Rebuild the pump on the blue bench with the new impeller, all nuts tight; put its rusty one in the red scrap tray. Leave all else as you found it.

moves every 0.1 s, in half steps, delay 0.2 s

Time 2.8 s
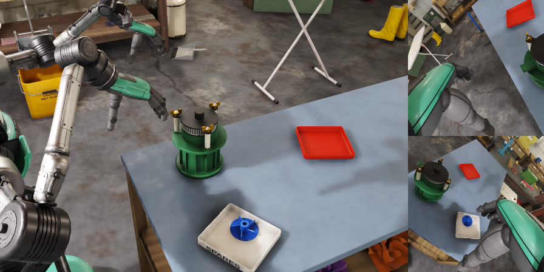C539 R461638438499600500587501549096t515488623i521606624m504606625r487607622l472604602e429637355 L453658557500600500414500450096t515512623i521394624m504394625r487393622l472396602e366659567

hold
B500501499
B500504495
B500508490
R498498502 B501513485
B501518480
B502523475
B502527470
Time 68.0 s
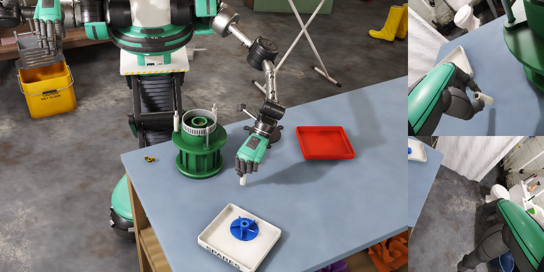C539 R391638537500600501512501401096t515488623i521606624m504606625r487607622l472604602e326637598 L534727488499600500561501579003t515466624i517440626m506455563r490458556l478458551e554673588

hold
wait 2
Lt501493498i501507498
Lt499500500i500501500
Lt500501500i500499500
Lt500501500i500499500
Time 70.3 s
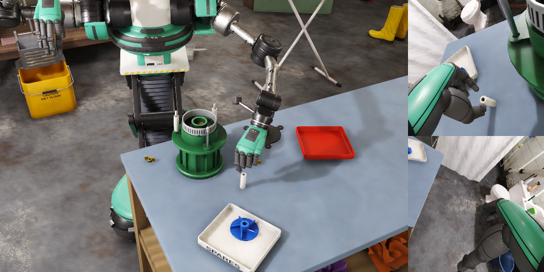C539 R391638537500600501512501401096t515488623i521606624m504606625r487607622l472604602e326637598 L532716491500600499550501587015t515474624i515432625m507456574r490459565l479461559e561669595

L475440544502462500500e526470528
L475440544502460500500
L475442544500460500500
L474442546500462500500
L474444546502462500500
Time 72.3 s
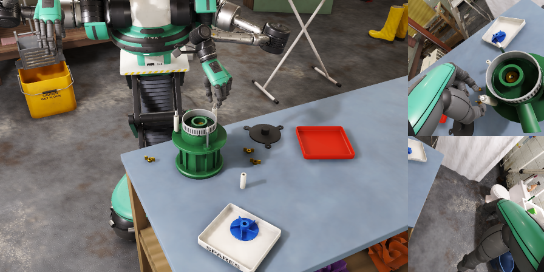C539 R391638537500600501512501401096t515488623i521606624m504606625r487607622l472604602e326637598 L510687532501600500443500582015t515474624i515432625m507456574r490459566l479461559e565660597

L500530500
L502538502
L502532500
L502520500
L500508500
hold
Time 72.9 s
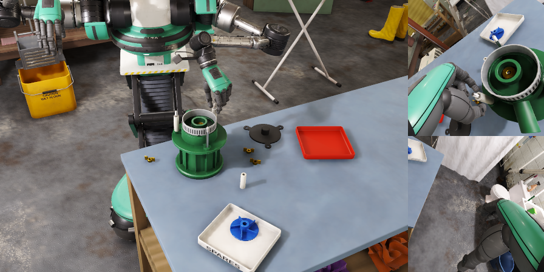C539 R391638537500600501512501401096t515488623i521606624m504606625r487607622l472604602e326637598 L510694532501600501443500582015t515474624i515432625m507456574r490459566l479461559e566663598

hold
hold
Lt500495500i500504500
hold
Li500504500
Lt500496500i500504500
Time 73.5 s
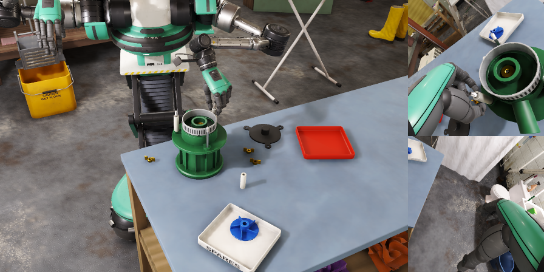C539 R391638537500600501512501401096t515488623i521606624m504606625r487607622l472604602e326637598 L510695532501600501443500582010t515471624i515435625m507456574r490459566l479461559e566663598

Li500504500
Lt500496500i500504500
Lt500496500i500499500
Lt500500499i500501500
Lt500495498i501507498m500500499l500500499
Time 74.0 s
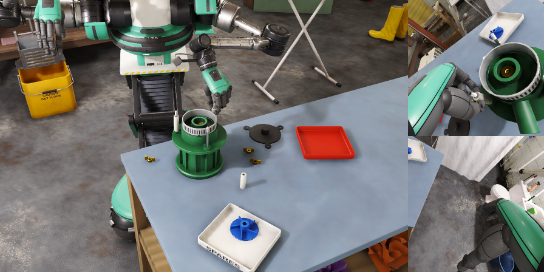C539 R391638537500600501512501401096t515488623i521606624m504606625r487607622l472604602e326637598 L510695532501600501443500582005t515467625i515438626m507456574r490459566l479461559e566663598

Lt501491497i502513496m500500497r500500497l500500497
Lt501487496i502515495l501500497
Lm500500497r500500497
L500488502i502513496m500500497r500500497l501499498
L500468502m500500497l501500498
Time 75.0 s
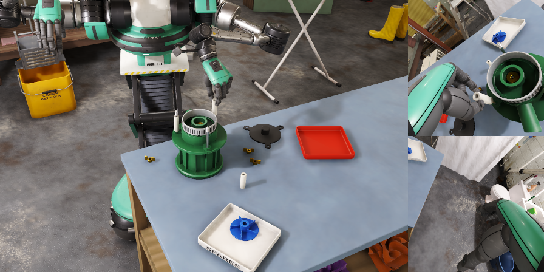C539 R391638537500600501512501401096t515488623i521606624m504606625r487607622l472604602e326637598 L510683532501600500443500582003t515466624i516440625m507456567r490459559l479460553e565658596

L508446501500502500500t502487496m500500497r500499498e504466500
L524472500m500499498l500499499
L548508496500504500500
L569542493500508502500
L579566494500510502500
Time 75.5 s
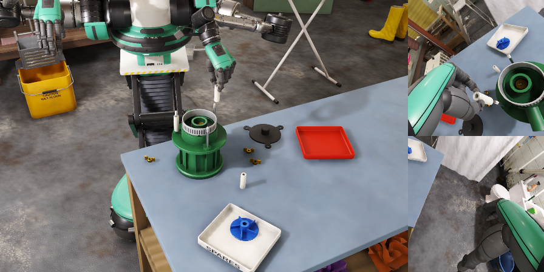C539 R391638537500600501512501401096t515488623i521606624m504606625r487607622l472604602e326637598 L515674532501600500444500583003t515466624i516440625m507455563r490458556l478459551e568651599

L581580494500510500500
L581586494498510500500
L577588494498510500500
L577588494500508500500
L575590494500508500500
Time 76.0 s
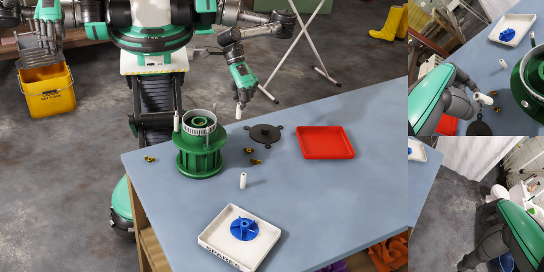C539 R391638537500600501512501401096t515488623i521606624m504606625r487607622l472604602e326637598 L535693530500600500452500588003t515466624i516440625m507455563r490458556l478458551e575654619

L575590494498510502500
L571592495498510502500
L567590495498510500500
L555584494498508500500
L536570497
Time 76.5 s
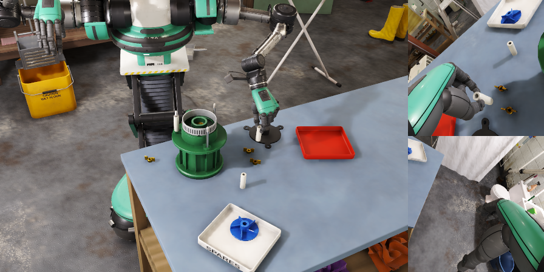C539 R391638537500600501512501401096t515488623i521606624m504606625r487607622l472604602e326637598 L553716529500600500459500591003t515466624i516440625m507455563r490458556l478458551e577655628

L516552497500502500500
L504534498500502500500
L500520500
hold
hold
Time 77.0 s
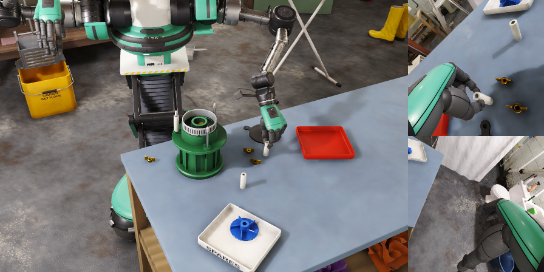C539 R391638537500600501512501401096t515488623i521606624m504606625r487607622l472604602e326637598 L558728528500600500462500592003t515466624i516440625m507455563r490458556l478458551e577657628

L500500500
hold
Lt502491497i502510497r500499500
Lt500497499i500503499r500499500
Lt500501500i500499500r500501500
Lt500501500r500501500
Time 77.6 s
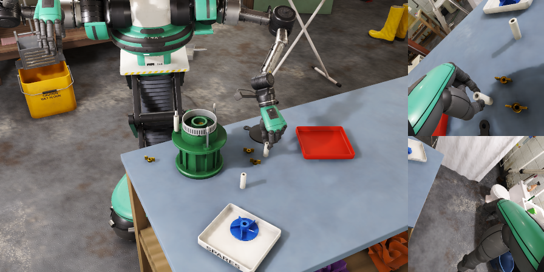C539 R391638537500600501512501401096t515488623i521606624m504606625r487607622l472604602e326637598 L558729528500600500462500592004t515466624i516440625m507455563r490457556l478458551e577657628

Lt500502500i500498500
Lt500502500i500498500
Lt500505500i499495500m500500502r500500501l500501501
Lt500505500m500499504r500502503l501502503
Lm499500505r500501506l501502505
Li500498500m499502507
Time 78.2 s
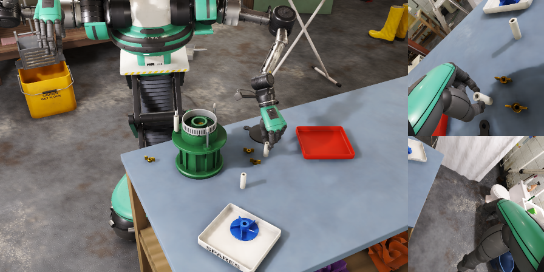C539 R391638537500600501512501401096t515488623i521606624m504606625r487607622l472604602e326637598 L558729528500600500462500592011t515471624i515435625m507455564r490458557l478459552e577657628

L500496500r500500503
L500480500m500501504r500500502l500500502
L498460500m500500502r500500502
L488448499500502500500m500500502l500500502
L474444498500504500500m500500502r500500502l500500502
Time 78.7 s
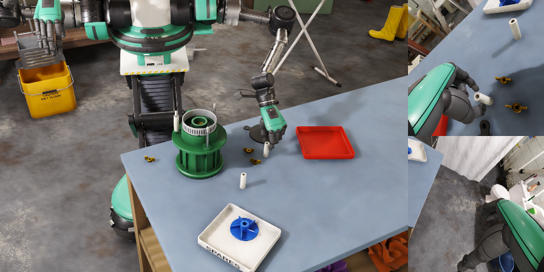C539 R391638537500600501512501401096t515488623i521606624m504606625r487607622l472604602e326637598 L558726528500600500462500592014t515473624i515431625m506457572r491459563l479461557e577656629

L452436496500506500500e501488492
L432426493500508500500r500500502e499490482
L420422492500508500500
L416422494502508500500
L416422494500510500500
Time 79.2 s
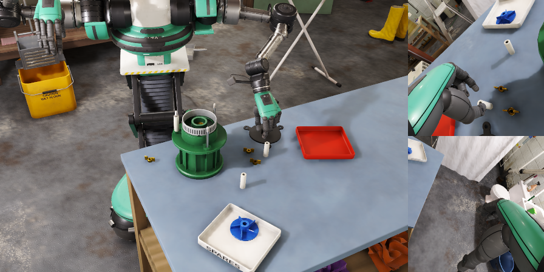C539 R391638537500600501512501401096t515488623i521606624m504606625r487607622l472604602e326636598 L547710527500600499466501594014t515474624i515431625m506457574r491459566l478461559e577654626

L414422491500510500500
L414424491500510500500
L410426491502508500500
L408430491500508500500e474494424
L404436491500510500500e466490419
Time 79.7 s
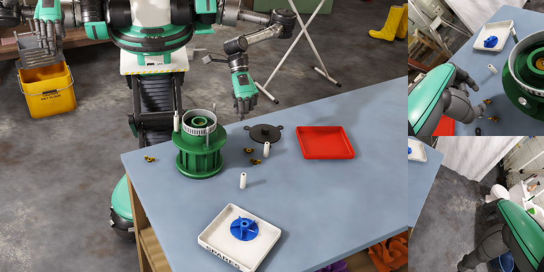C539 R391638537500600501512501401096t515488623i521606624m504606625r487607622l472604602e326636598 L526691525500600499474500596014t515474624i515431625m506457574r491459566l478461559e573655612

L400446490500510500500e460490417
L396458492500510500500e452492416
L398484492500508500500
L400506490500508500500
L408536491500508500500
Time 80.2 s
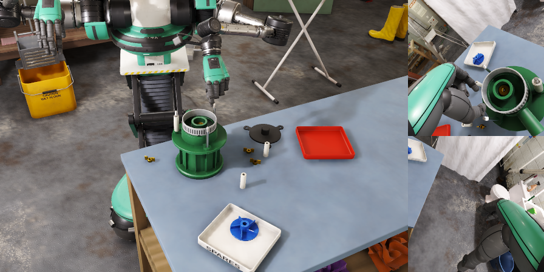C539 R391638537500600501512501401096t515488623i521606624m504606625r487607622l472604602e326636598 L501677523500600500481500598014t515474624i515431625m506457574r491459566l478461559e563653592

L418548494500508500500
L436546495500506500500
L456532497500504500500
L476518498
hold
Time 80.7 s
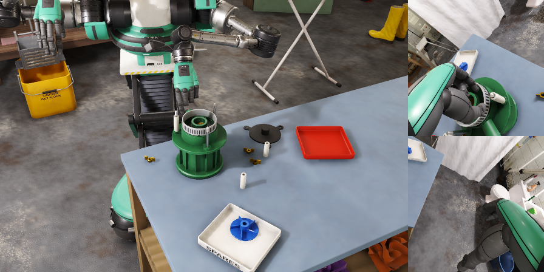C539 R391638537500600501512501401096t515488623i521606624m504606625r487607622l472604602e326636598 L481686521501600500487500599014t515474624i515431625m506457574r491459566l478461559e552658581

hold
hold
L502514502
L502530502
L502538502e507510509
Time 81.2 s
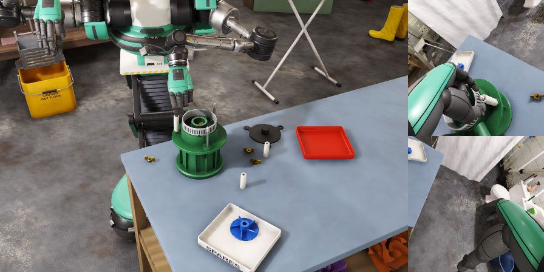C539 R391638537500600501512501401096t515488623i521606624m504606625r487607622l472604602e326636598 L479688521501600500488500599014t515474624i515431625m506457574r491459566l478461559e551658581

L502532500
L502518500
hold
L500500500
hold
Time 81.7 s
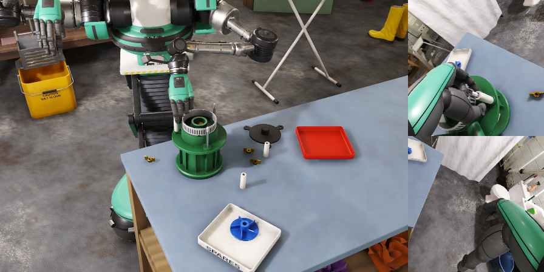C539 R391638537500600501512501401096t515488623i521606624m504606625r487607622l472604602e326636598 L479695521501600500488500599014t515474624i515431625m506457574r491459566l478461559e552660582

hold
Lt500497501i500505500
hold
Lt500496500i500506500
Lt500495500i500506500
Lt500495500i501506500
Lt500495500i500501500
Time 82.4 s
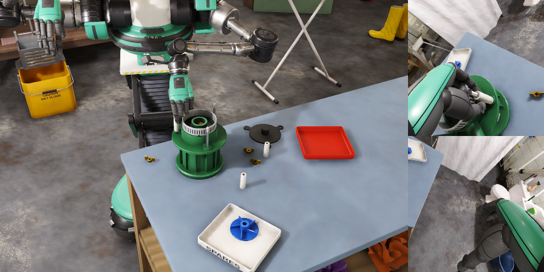C539 R391638537500600501512501401096t515488623i521606624m504606625r487607622l472604602e326636598 L479695521501600500488500599007t515469625i515437626m506457574r491459566l478461559e552660582

Lt500495500i500500499
Lt500496499i501507498
Lt501492497i502513496m500500498r500500498l501500499
Lt501487495i503518494m500500497r499500497l501500497
L500490502m500500497
L500470502m500500497r500500497l501500497
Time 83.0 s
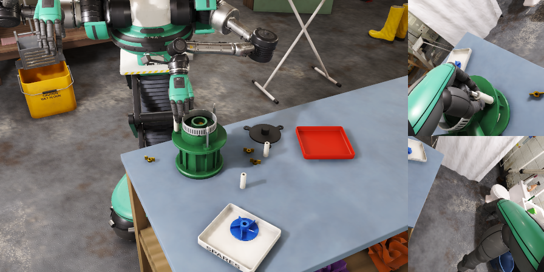C539 R391638537500600501512501401096t515488623i521606624m504606625r487607622l472604602e326636598 L479695521501600500488500599003t515466624i516439626m506457573r490459565l479461559e552660582

L500450502m500500497r500500497
L500438502m500500497l500500498
L500434502m500500497r500500497l500500498
L500434502
L502436500500502500500t501486495m500500497r500499497l500499498e498468494
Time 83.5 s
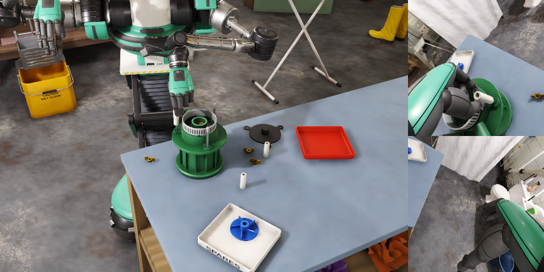C539 R391638537500600501512501401096t515488623i521606624m504606625r487607622l472604602e326636598 L479685521501600500488500599002t515466624i516440625m506456569r490460561l479461555e551656580

L506442498500504500500
L523450494500508500500m500500497r500499498l500499498
L547462486500512500500
L576472478500518502500
L596484471500524502500m500499499r499499499l500499499
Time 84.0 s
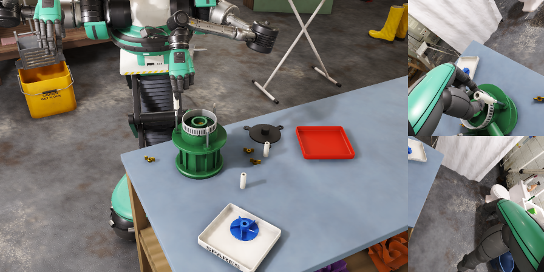C539 R391638537500600501512501401096t515488623i521606624m504606625r487607622l472604602e326636598 L482671520501600500492500600003t515466624i516440625m507456565r490459557l478460552e553650581

L605502468500526500500
L603524468500526500500
L595550471500526500500
L584570474500528500500
L574582478500528500500e526520548
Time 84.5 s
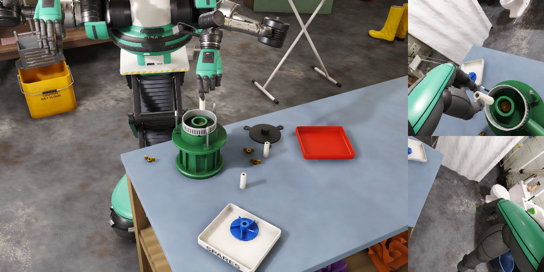C539 R391638537500600501512501401096t515488623i521606624m504606625r487607622l472604602e326636598 L505671513500600500513500599003t515466624i516440625m507455563r490458556l478459551e565654595

L566588479498526500500
L562594481498526500500
L556598482500526500500
L553600484500526500500
L551600484498526500500
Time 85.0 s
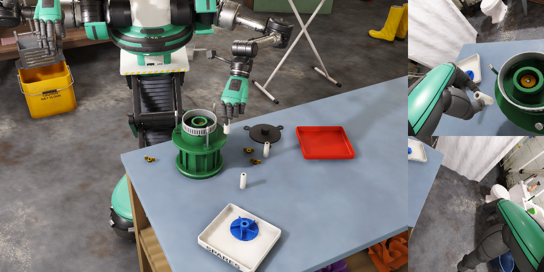C539 R391638537500600501512501401096t515488623i521606624m504606625r487607622l472604602e326637598 L523693507500600500536500593003t515466624i516440625m507455563r490458556l478459551e569660604

L549598486498528500500
L547598486500528500500
L537590489500522500500
L525576492498516500500
L512554497498510500500e491514491
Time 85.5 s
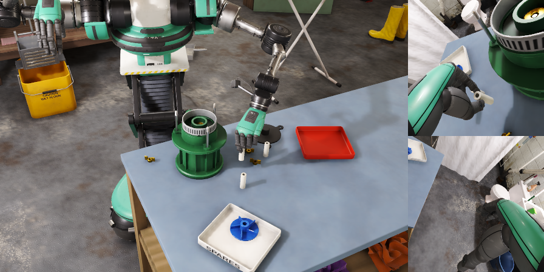C539 R391638537500600501512501401096t515488623i521606624m504606625r487607622l472604602e326637598 L536718503499600500556500583003t515466624i516440625m507455563r490458556l478459551e567668603

L504534498
L500516500
L500508502
hold
hold
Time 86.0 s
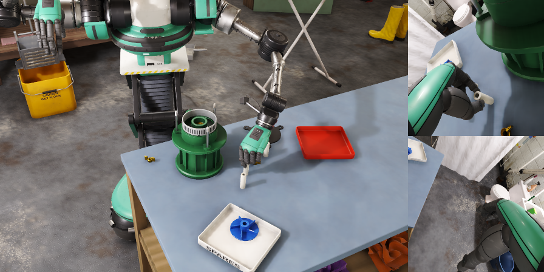C539 R391638537500600501512501401096t515488623i521606624m504606625r487607622l472604602e326636598 L538729502499600500561501579003t515466624i516440625m507455563r490458556l478459551e565670602

Lt502486495i502515495r500499499
Lt502489497i502511497
Lt501496499i501504499r500499500
Lt500501500i500499500r500501501
Lt499501500
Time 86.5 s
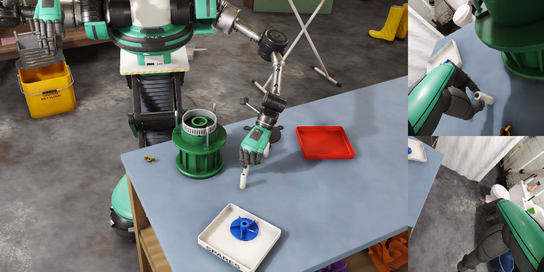C539 R391638537500600501512501401096t515488623i521606624m504606625r487607622l472604602e326636598 L538729503499600500561501579003t516466624i516440626m507455563r490457556l478458551e565670602

Lt500502500i500498500
Lt500502500i500498500
Lt500506500i500494500m500500502r500500501l500501501
Lm500501505r500501504l500501503
Li499496500m500501504
Lm500501507r500501507l501501506
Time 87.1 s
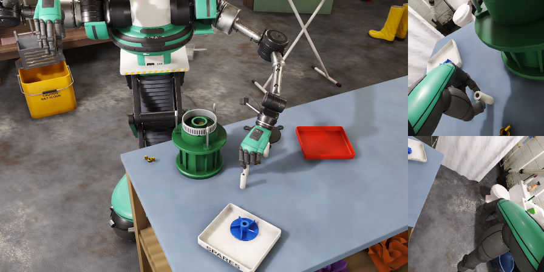C539 R391638537500600501512501401096t515488623i521606624m504606625r487607622l472604602e326636598 L538729503499600500561501579011t515471624i516434626m507455564r490458557l478459551e565670602

L500496500l501500504
L500478500m500500505r500500504
L498456500r500500502l500500502
L486436505
L471428510m499500501
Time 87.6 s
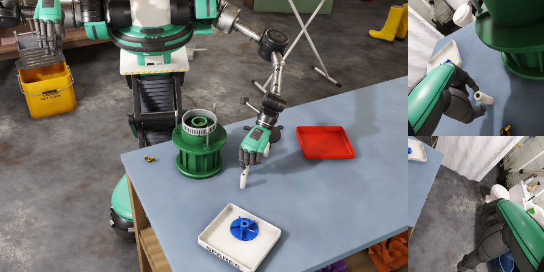C539 R391638537500600501512501401096t515488623i521606624m504606625r487607622l472604602e326636598 L538726503499600500561501580014t515474624i515432626m507457573r490460565l479460557e566669603

L469434512
L475450510502500500500l501501501
L485474507
hold
hold
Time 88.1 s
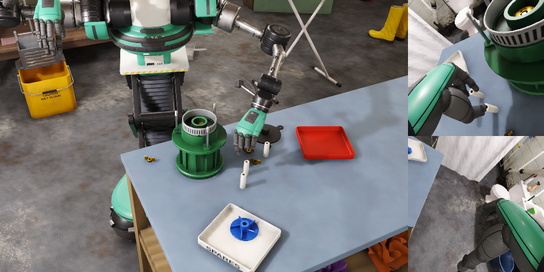C539 R391638537500600501512501401096t515488623i521606624m504606625r487607622l472604602e326636598 L532712505499600500561500580014t515474624i515432626m506457574r490460566l479461559e568665604

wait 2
Lt500502500i500498500m500500501
Lt500509502i501489502m500499512
Lt500522502i503477502m499489532
Lt500531499i506470499m498460546
Lt500528497i505475496m500440537
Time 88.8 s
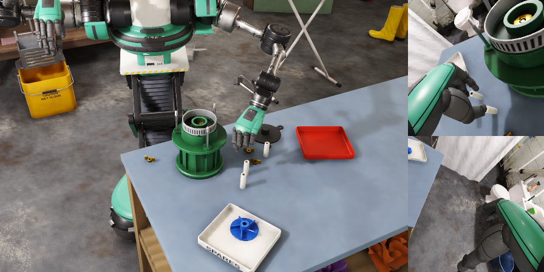C539 R391638537500600501512501401096t515488623i521606624m504606625r487607622l472604602e326636598 L532711505499600500561500579024t515480626i515424627m506457582r490460566l479461559e568665604

Lt500518497i506486497m501454517
Lm502473502
hold
hold
hold
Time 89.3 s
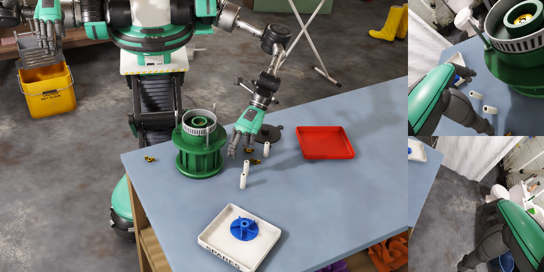C539 R391638537500600501512501401096t515488623i521606624m504606625r487607622l472604602e326636598 L532711505499600500561500579096t515512623i524396625m506397625r490460566l479461559e568665604

hold
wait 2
L490480503500492500500t500490501i500505500m500506500
L477460508500480500500t500484501i500511500m500511500
L467438511500470500500t500485501i500510500m500512500
L461430515500464498500t500488500m500512500
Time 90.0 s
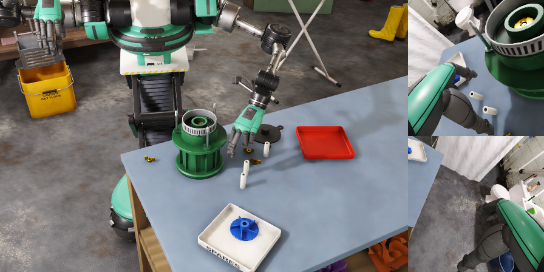C539 R391638537500600501512501401096t515488623i521606624m504606625r487607622l472604602e326636598 L530708505499600500556500583086t515503624i524403627m506400625r490460566l479461559e569664604

L457422515500462498500t500494500i500507499m500512500e506470498
L455424517500460500500t500493500i500510500m500510500
L450426518500460500500t500494500i500502500m500501500
L444432520500460500500t500498500i500501500m500501500
L436444523500462500500i500501500m500501500
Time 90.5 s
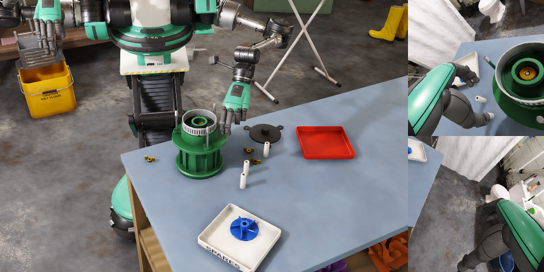C539 R391638537500600501512501401096t515488623i521606624m504606625r487607622l472604602e326637598 L519690510500600500526500597058t515489624i524415626m506416625r490460566l479461559e570658604

L428462527500462500500t500496500i500505500m500505500r500500499l500500499
L424488528500460500500t500499500i500501500m500502500r500500501l500499500
L426512528502462500500t500498500i500501500m500501500r500500501l500499500
L444528520502468500500t500502500i500501500l500500501
L467532511502476500500
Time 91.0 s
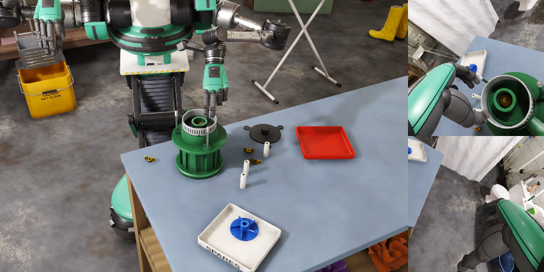C539 R391638537500600501512501401096t515488623i521606624m504606625r487607622l472604602e326637598 L502683516500600500492500600054t515487624i524417626m506418625r490460566l479460559e564657594

L488524505500488500500r500500499
hold
L500502502500500500500
hold
hold
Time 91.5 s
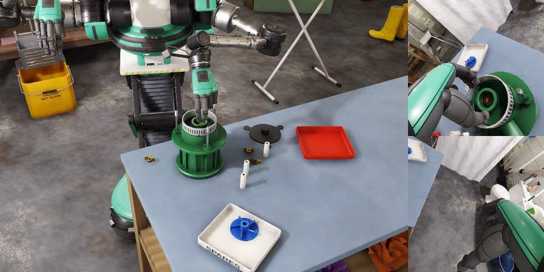C539 R391638537500600501512501401096t515488623i521606624m504606625r487607622l472604602e326637598 L497687518500600500482500598055t515488624i524418626m506418625r490460566l479461560e561659590

L500518500e504498504
L502538500
L502546500
L502542500
L500526500
hold
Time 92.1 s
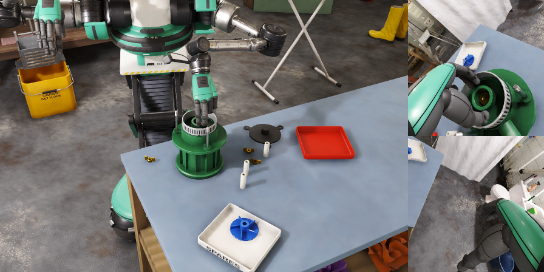C539 R391638537500600501512501401096t515488623i521606624m504606625r487607622l472604602e326637598 L498694518500600500482500598055t515488624i524418626m506418625r490460566l479461560e562661592

L500500500
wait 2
Lt500495500i500505500m500505500
hold
Lt500495500i500505500m500505500
Lt500496500i500499500m500499500
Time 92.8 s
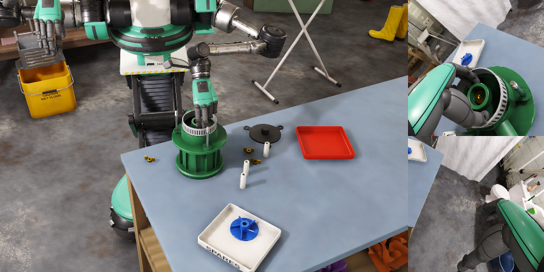C539 R391638537500600501512501401096t515488623i521606624m504606625r487607622l472604602e326637598 L498697518500600500482500598050t515486624i524420626m506421625r490460566l479461560e562661592

Lt500492499i500504499m500504499l500500499
Lt502474494i499514497m500513496r500500498l500500498
Lt504458485i498524494m499522492r500500497l501500497
Lt505455482i497526494m499524492r500500497
L500488500t505454481i497527494m500525492r500500497l501499497
L500468500r500500497
L500446500i498527493r500500497l500500498
